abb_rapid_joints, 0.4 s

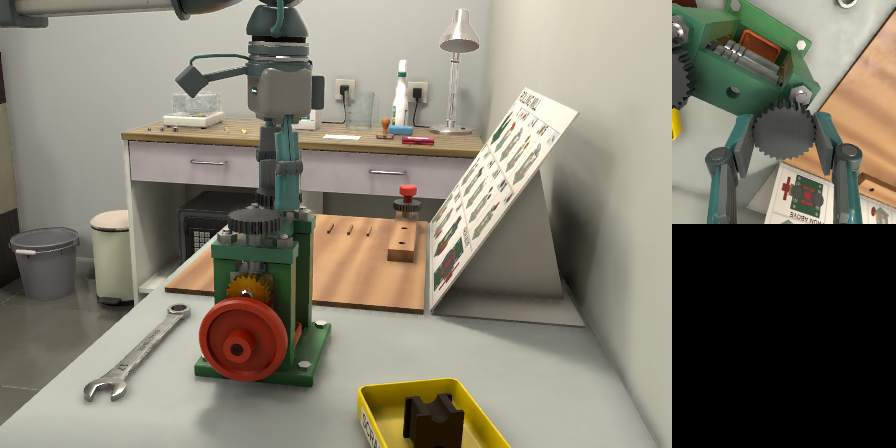R joints -8 95 138 138 0 -95 156, 777 97 173, 0 0 -100, -52 86 0, 48. Torso joints 653. Base. Camera 931 -569 336, -13 95 -28, 99 14 3
MoveAbsJ [-7.6,94.5,138.3,138.3,0.0,-94.7,156.5], vmax, fine, tool0;
g_MoveTo 48.3;
Set_torso [652.6];
Set_base [0.0,0.0,0.0];

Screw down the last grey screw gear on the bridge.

MoveAbsJ [-7.6,94.5,138.3,138.3,0.0,-94.7,167.4], vmax, fine, tool0;
g_MoveTo 59.2;
